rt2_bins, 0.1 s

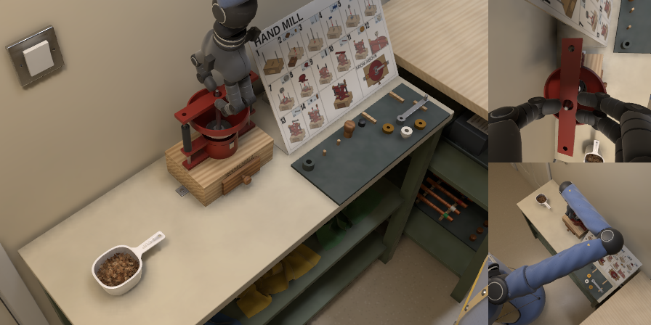R 767 -195 230, 21 -6 -98, -94 26 -22, 23, tips 0 -24 159, 15 21 160, -15 21 159. Base. Camera 243 515 1095, 34 -53 -78, -84 -55 0

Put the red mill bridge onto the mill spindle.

0 128 128 128 128 128 128 242 128 128 128 128 128 128 128 128 128 128 128 128
